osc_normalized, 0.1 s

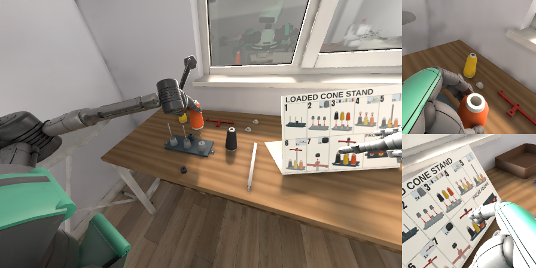R 551 -129 237, 46 55 -70, 77 -64 1, 96, tips 15 -12 123, 23 106 124, 6 106 125, -10 40 66, -21 39 60. L 541 347 243, 69 -15 -71, -23 -97 -1, 37, tips 15 -21 124, 24 -73 125, 6 -74 125, -10 -42 56, -22 -42 51. Base. Head 33 28. Camera 164 49 484, 63 47 -61, 53 -84 -11

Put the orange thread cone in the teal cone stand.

[0.000, 0.000, 0.000, 0.000, 0.000, 0.000, -1.00, 0.000, 0.000, 0.000, 0.000, 0.000, 0.000, 0.000, 0.000, 0.000, 0.000, 0.000, 0.000, 0.000, 0.000, 0.000, 0.012, 0.000, -0.010, 0.000, 0.000, 0.000, 0.53, 0.000, 0.000, 0.000, 0.000, 0.000, 0.000, 0.000, 0.000, 0.000, 0.000, 0.000, 0.000, 0.000, 0.000, 0.000, 0.000, 0.000, 0.000, 0.000, 0.000]
